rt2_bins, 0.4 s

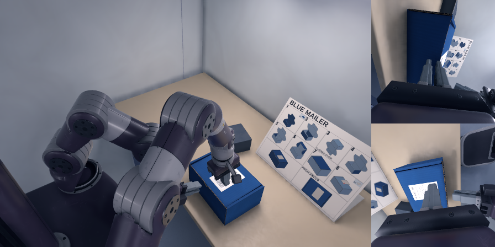R 474 10 195, 14 -1 -99, -99 2 -14, 0. L 411 94 110, 93 2 -37, 37 0 93, 12. Base. Camera 77 -409 951, 38 65 -66, 85 -53 -3

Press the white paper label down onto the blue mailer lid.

0 126 107 146 128 128 128 128 126 152 142 128 135 131 113 128 128 128
